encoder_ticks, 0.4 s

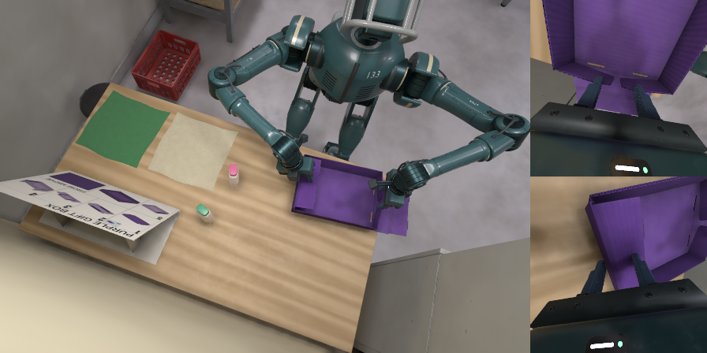R joints 97 33 -90 95 -70 74 -126, 464 -42 887, -5 40 -92, -10 91 40, 47. L joints 124 49 -120 107 -71 81 -33, 440 232 892, 1 0 -100, -99 -11 -1, 55. Torso joints 250. Base. Camera 867 -98 1883, -34 -6 -94, -32 94 5
3151,2422,1023,3130,1249,2887,619,47,3454,2605,687,3263,1245,2967,1673,55,250,0,0,2048

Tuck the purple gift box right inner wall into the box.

3163,2406,996,3119,1245,2886,625,47,3443,2603,681,3261,1238,2956,1671,59,250,0,0,2048
